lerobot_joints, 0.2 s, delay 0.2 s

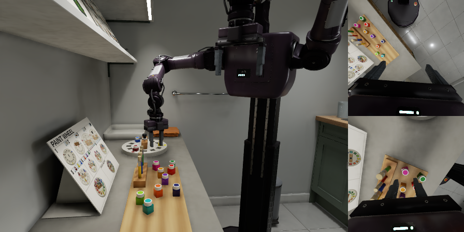R joints 75 80 -100 113 -68 -12 50, 360 -365 144, 0 0 -100, -95 33 0, 40. L joints 141 16 -122 91 -75 48 157, 491 82 486, 0 0 -100, 0 100 0, 110. Torso joints 860. Base. Camera 1091 334 470, -77 -62 -18, -63 78 1
{"right_j1.pos": 75.1, "right_j2.pos": 79.5, "right_j3.pos": -100.4, "right_j4.pos": 113.0, "right_j5.pos": -67.6, "right_j6.pos": -12.1, "right_j7.pos": 50.3, "right_grip.pos": 37, "left_j1.pos": 140.6, "left_j2.pos": 15.7, "left_j3.pos": -122.4, "left_j4.pos": 90.6, "left_j5.pos": -75.2, "left_j6.pos": 47.7, "left_j7.pos": 157.0, "left_grip.pos": 100, "t1.pos": 860.0, "forward.pos": 0.0, "left.pos": 0.0, "turn_left.pos": 0.0}

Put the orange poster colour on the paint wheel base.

{"right_j1.pos": 74.4, "right_j2.pos": 57.5, "right_j3.pos": -99.2, "right_j4.pos": 101.2, "right_j5.pos": -69.3, "right_j6.pos": -12.6, "right_j7.pos": 61.8, "right_grip.pos": 37, "left_j1.pos": 140.7, "left_j2.pos": 15.7, "left_j3.pos": -122.3, "left_j4.pos": 90.7, "left_j5.pos": -75.3, "left_j6.pos": 47.8, "left_j7.pos": 157.1, "left_grip.pos": 100, "t1.pos": 859.3, "forward.pos": 0.0, "left.pos": 0.1, "turn_left.pos": 0.0}
